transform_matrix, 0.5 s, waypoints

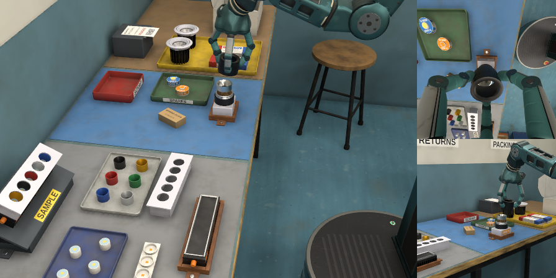R 544 -102 145, 6 4 -100, -79 61 -3, 49, tips 0 -33 151, 28 16 151, -29 17 152. Base. Camera 574 1070 736, 2 -81 -59, -100 -2 0
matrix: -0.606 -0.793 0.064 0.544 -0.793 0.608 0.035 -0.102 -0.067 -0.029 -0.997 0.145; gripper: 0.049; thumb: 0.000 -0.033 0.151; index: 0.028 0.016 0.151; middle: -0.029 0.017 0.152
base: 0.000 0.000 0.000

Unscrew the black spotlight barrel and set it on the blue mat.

matrix: -0.577 -0.815 -0.056 0.510 -0.816 0.575 0.053 -0.173 -0.011 0.076 -0.997 0.069; gripper: 0.034; thumb: 0.000 -0.007 0.140; index: -0.005 -0.003 0.132; middle: 0.003 -0.005 0.132
